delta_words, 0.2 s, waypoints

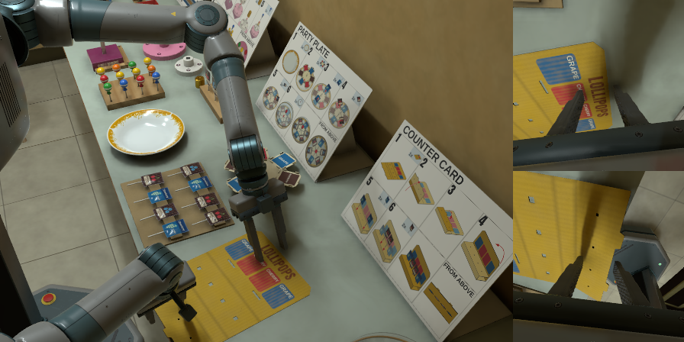R -208 1065 786, -10 94 34, -84 10 -53, 60. L 27 1073 963, 22 94 -27, 85 -4 53, 58. Base. Camera 1091, -1 65 76, 100 1 0

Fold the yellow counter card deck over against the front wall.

R right 12 up 2 away 7 tipleft 1 L left 1 down 11 tipaway 1 open 1 B500500500
